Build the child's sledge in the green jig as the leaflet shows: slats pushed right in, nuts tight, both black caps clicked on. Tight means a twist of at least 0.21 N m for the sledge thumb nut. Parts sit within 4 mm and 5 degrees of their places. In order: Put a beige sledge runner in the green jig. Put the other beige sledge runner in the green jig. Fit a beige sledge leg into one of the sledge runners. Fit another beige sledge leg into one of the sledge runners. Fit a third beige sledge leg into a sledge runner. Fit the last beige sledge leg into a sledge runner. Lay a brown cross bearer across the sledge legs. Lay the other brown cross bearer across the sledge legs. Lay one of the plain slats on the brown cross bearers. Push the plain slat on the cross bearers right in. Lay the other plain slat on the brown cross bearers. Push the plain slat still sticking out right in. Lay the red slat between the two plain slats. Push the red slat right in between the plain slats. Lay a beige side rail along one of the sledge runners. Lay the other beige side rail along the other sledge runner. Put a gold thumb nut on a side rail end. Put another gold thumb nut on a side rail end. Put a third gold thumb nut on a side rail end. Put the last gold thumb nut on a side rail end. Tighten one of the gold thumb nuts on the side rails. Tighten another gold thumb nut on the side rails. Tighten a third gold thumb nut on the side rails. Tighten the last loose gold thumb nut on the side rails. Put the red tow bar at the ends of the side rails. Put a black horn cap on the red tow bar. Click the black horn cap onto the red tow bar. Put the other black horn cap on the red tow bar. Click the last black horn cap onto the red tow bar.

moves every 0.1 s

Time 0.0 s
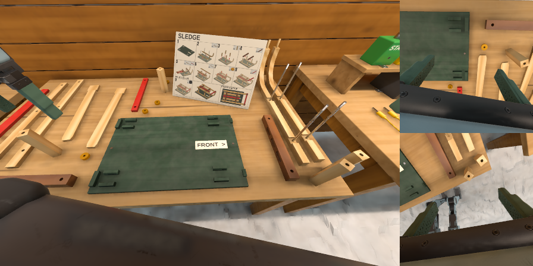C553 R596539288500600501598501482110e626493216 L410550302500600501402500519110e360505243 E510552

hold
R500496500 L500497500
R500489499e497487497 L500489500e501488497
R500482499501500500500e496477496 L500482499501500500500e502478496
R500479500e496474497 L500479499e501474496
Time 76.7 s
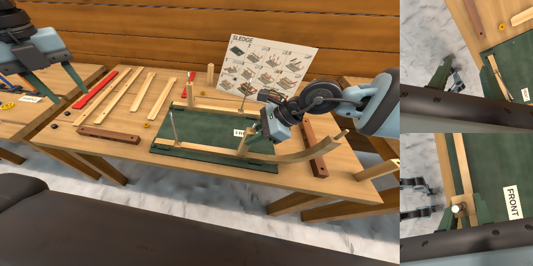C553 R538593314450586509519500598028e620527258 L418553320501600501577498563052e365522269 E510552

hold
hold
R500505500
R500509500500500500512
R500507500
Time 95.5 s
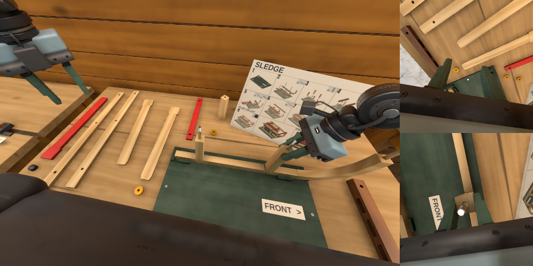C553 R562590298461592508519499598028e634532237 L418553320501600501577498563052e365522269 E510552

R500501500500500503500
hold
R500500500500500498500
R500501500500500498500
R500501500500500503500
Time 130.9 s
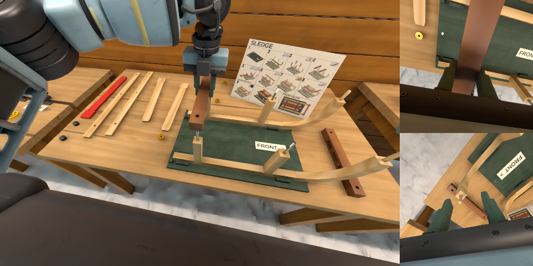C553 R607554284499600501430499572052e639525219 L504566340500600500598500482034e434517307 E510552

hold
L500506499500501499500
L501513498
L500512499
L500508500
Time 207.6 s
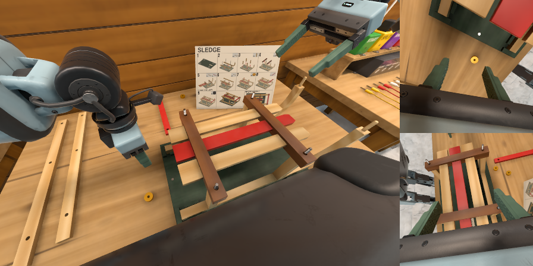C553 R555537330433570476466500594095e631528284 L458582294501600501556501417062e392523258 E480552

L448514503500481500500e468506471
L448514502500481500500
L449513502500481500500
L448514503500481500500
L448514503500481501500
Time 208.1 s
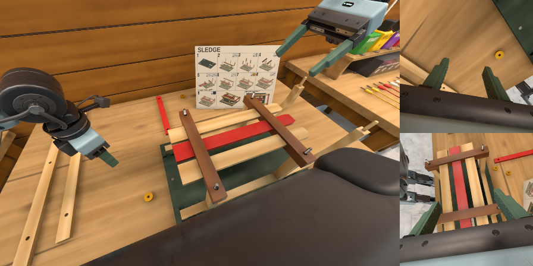C553 R555537330433570476466500594095e631528284 L429589296501600501582500443062e376528241 E480552

L448514503500481501500
L449514503500481500500e485507475
L448514503500481500500e487506476
L448513503500481501500e490507480
L449514502500481501500e492507483
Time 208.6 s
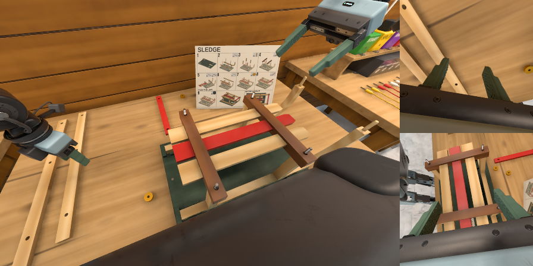C553 R555537330433570476466500594095e631528284 L402596297500600501596500473062e368532228 E480552

L449514503500481500500
L448514503500481500500
L448514503500481500500
L449513503500481501500
L449513502500481501500
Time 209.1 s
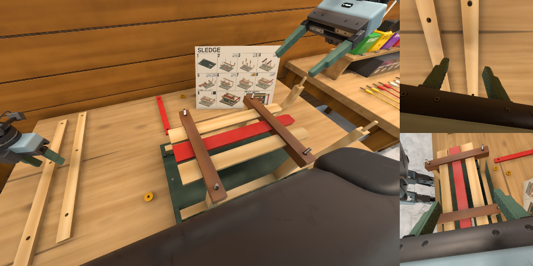C553 R555538330433570476466500594095e631528284 L373604299500600501599500510062e365537223 E480552

L451513503501482500500
L454513503501483500500
L466509502500488501500e502503507
L479505501500493501500e502500505
L491501501500497501500
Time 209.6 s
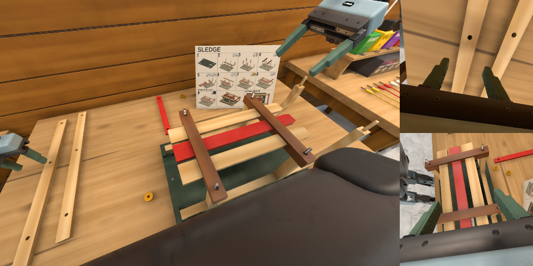C553 R555537330433570476466500594095e631529284 L352610300500600501593500537062e366540225 E480552

hold
L500501500500500500500
hold
L500502500
L501512501
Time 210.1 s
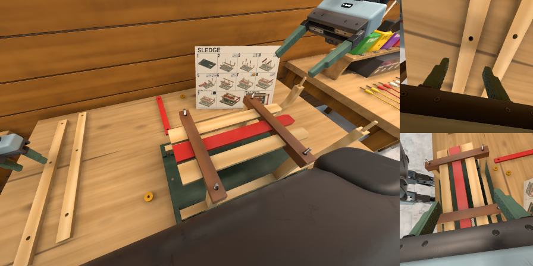C553 R555538330433570476466500594095e631528284 L351610300500600501593500537062e366541225 E480552

L501522501
L500528501
L500529501
L500526500
L500521500
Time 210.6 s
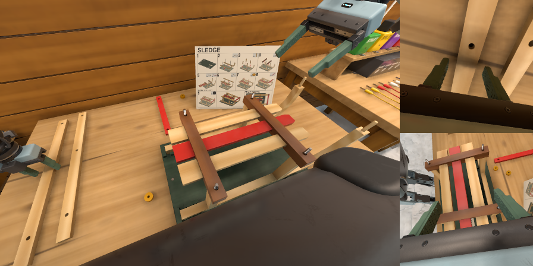C553 R555538330433570476466500594095e631528284 L352624301500600501593500537062e368547228 E480552

L500512500
hold
hold
L500500500500500500460
L500500500500500500460
L500500500500500500460
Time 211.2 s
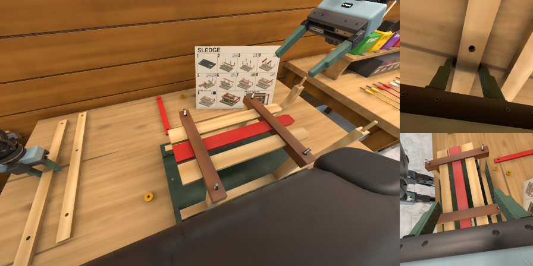C553 R555538330433570476466500594095e631528284 L352627301500600501593500537042e368548229 E480552

L500500500500499500460
L500500500500499500490
L500500500500500500490
L500500500500500500490
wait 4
L502483500500502500500
L506466501500504500500
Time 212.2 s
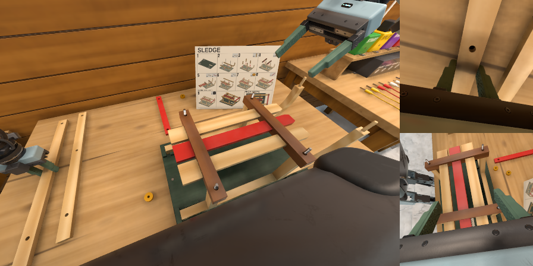C553 R555538330433570476466500594095e631528284 L352627301500600501593500537036e368547228 E480552

L513456503500507500500
L519453504500511500500e498476495
L520451505500513500500
L521452505500513500500
L522453504500513500500
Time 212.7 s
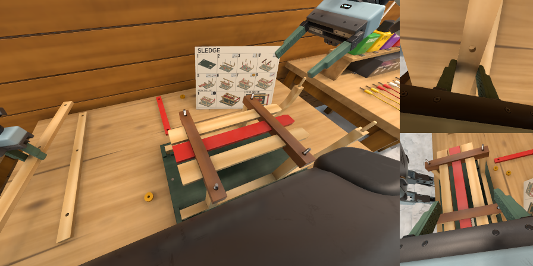C553 R555538330433570476466500594095e631529284 L362600303500600501599500516036e367536226 E480552

L521452505500512500500
L521452505500512500500
L521452505500513500500
L521453505500513500500
L521453504500513500500e508478508
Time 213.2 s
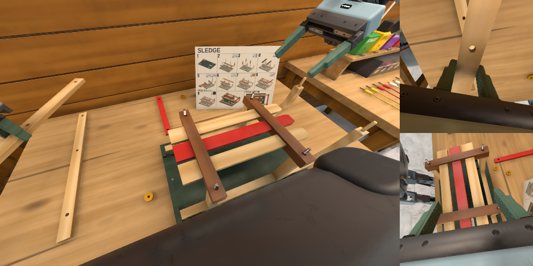C553 R555538330433570476466500594095e631529284 L374573305499600501600501491036e369526228 E480552

L522454504500512499500e509478508
L524457505500512500500e510481509
L528464507500513500500e511484511
L533473508500513500500e512486514
L539481509500512500500e513488515
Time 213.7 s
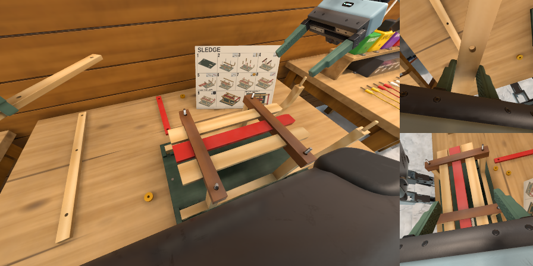C553 R555537330433570476466500594095e631528284 L388552308500600501594501467036e375516234 E480552

L545490510500512500500e514491517
L548496510500513500500
L550497511500513500500
L551500511500513499500
L551500511500513499500
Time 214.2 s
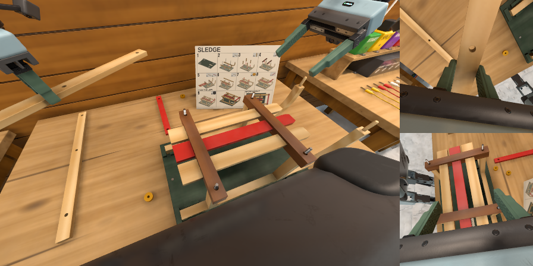C553 R555537330433570476466500594095e631528284 L412548313500600501585501447036e384512245 E480552

L551500511500513500500
L551500511500513500500e527494524
L550499511500512500500e529493522
L550499511500512500500e531495522
L548500511500512500500
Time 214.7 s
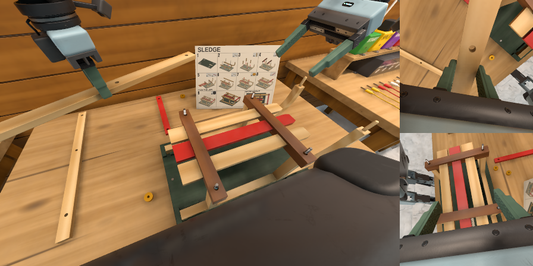C553 R555537330433570476466500594095e631528284 L444549319500600501568501426036e399509258 E480552

L544499510501511500500
L532500507501508499500
L520499504500505499500
L509499501500503500500
hold
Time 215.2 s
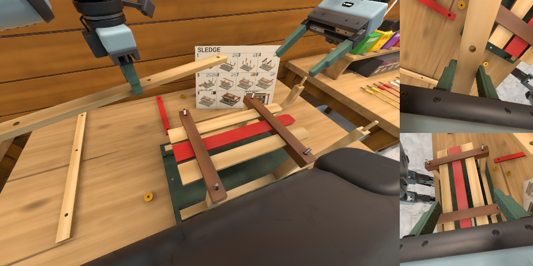C553 R555537330433570476466500594095e631528284 L459549323500600501557501418036e410509264 E480552

hold
hold
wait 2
B500497498
B501492494
B502487490
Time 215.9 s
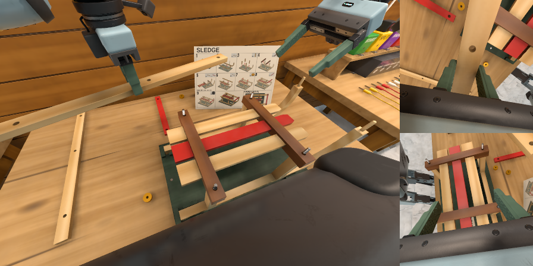C553 R555537330433570476466500594095e632528284 L459549323500600501557501418036e411509265 E480552

B502482486
B503477483
B503472480
B504469477
B504467475
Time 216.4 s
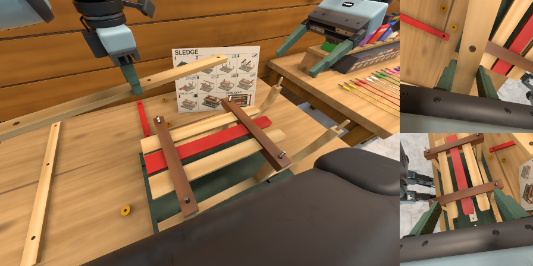C553 R555537330433570476466500594095e634528283 L459549323500600501556501417036e413509266 E480552

B504466474
B504465474
B504464474
B504465475
B503468476
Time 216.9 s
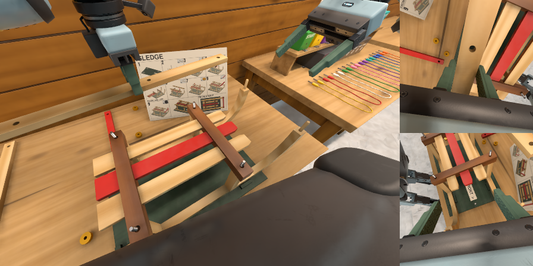C553 R555537330433570476466500594095e631528284 L459549323500600501557501418036e410509264 E480552

B503471478
L499499499 B503474480
B503478484
B502483487
B502488491
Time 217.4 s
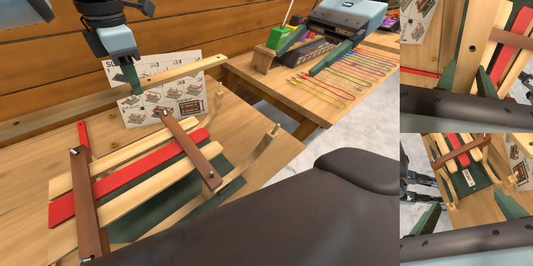C553 R555537330432570476466500594095e632528283 L459549323500600501557501418036e411509265 E480552

B501494495
hold
hold
hold
hold
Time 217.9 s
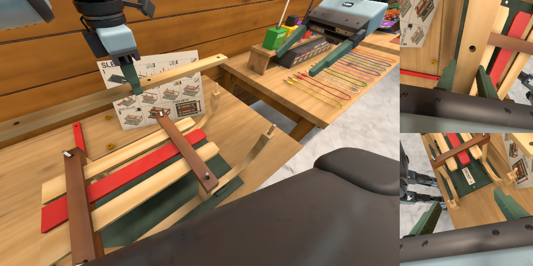C553 R555537330433570476466500594095e631528284 L459549323500600501557501418036e410509265 E480552

hold
L500506500
L500514500
L501525500
L502532499
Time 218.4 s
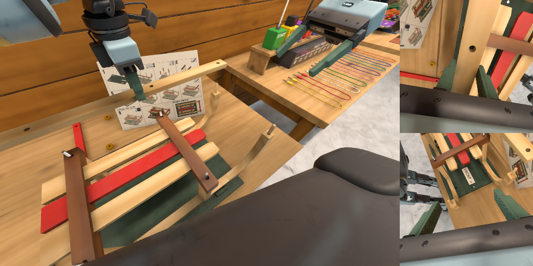C553 R555537330433570476466500594095e631528284 L459553323500600501557501418036e409512265 E480552

L501528499
L501518500
L501507500
hold
L500499500
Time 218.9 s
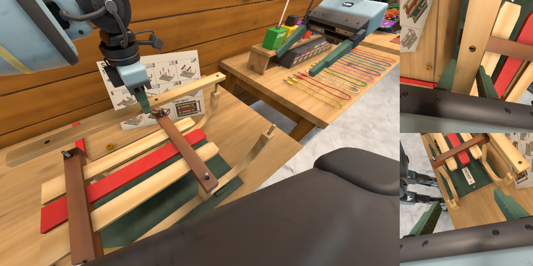C553 R555537330433570476466500594095e631528284 L460564323500600501557501418036e407517266 E480552

hold
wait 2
L500505499499501499500
L500510499
L500510500
L500506500
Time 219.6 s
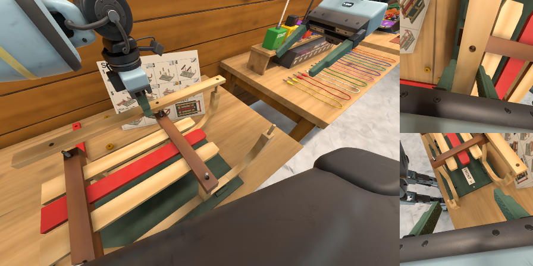C553 R555537330433570476466500594095e631528284 L460567323501600500556500417036e407519266 E480552

L500504500
L500504500
hold
hold
hold
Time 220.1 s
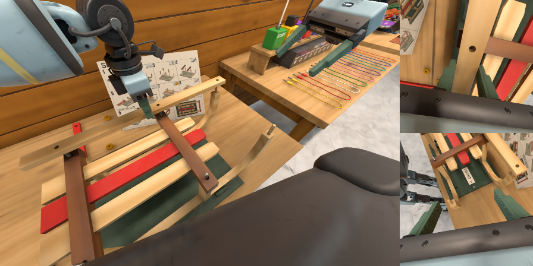C553 R555537330433570476466500594095e631528284 L460569323501600501556500417036e406520266 E480552

L499496500
L499493500499500501500
L500494500
L500498501500500501500
L500501501
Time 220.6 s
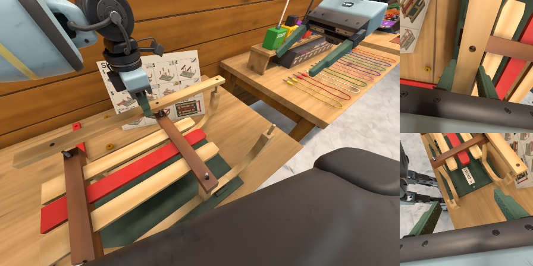C553 R555537330433570476466500594095e631528284 L460568323500600500556500417036e407519267 E480552

L500503500
L500504500
L500503500
L500502500
hold
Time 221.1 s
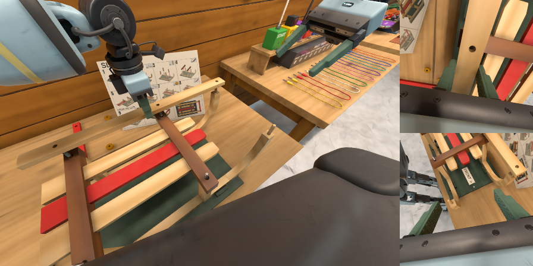C553 R555537330433570476466500594095e631528284 L460569323500600500556500417036e407520267 E480552

hold
hold
L500503499
L500507499
L500508500
L500506500
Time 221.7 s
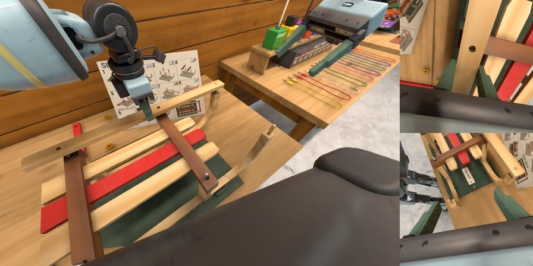C553 R555537330433570476466500594095e631528284 L460572323500600500556500417036e407521267 E480552

hold
hold
L500500500
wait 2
L500499500
L500503500
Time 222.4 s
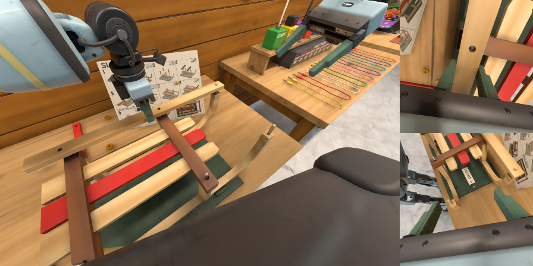C553 R555537330433570476466500594095e631528284 L460573323500600500556500417036e407521267 E480552

L500510500
L500512500
L500507501
L500503501
L500502499
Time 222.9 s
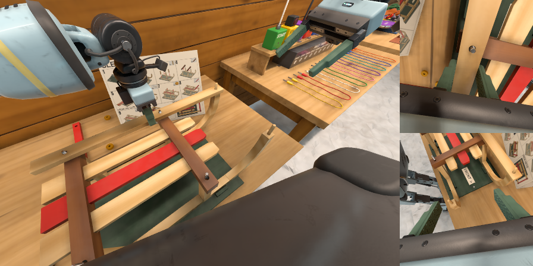C553 R555537330433570476466500594095e631528284 L460577323499600500556500417036e407524268 E480552

L500502498
L500502498
hold
L500500500
L500501500500501500516
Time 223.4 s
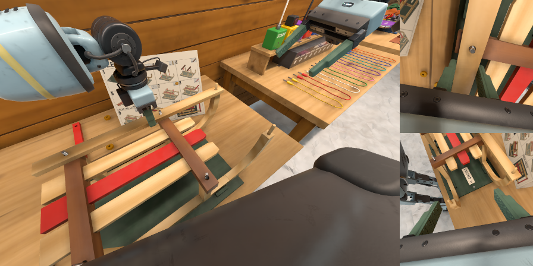C553 R555537330433570476466500594095e631528284 L460578323500600500556500417036e406524267 E480552

L500501500
hold
hold
hold
hold
L498486499500499500510
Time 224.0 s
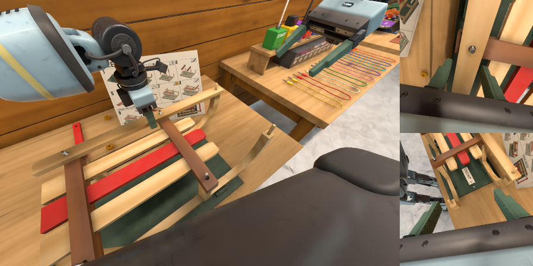C553 R555537330433570476466500594095e631528284 L460578323500600500555500417052e406524267 E480552

L493474497500498500500e497483494
L478475490500494500500
L462484482500490500500
L454489478500487500500
L453489477499487500500
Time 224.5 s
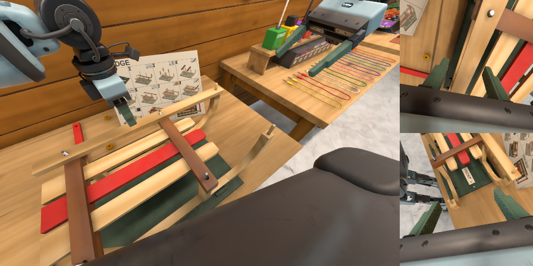C553 R555537330433570476466500594095e631528284 L445568316500600501567501426062e394518258 E480552

L454489477499487500500
L453489477500487500500
L453491477500487500500e472497465
L453492477499487500500
L453493477499488500500
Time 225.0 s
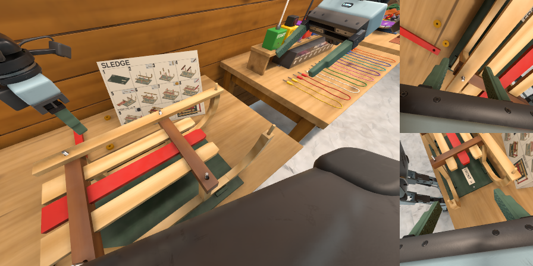C553 R555537330433570476466500594095e631528284 L419562303501600500583500445062e377518239 E480552

L453495477500488501500
L453497477500487501500
L453498477499487500500
L453500477499487500500e486506464
L452500477500487501500e489504466
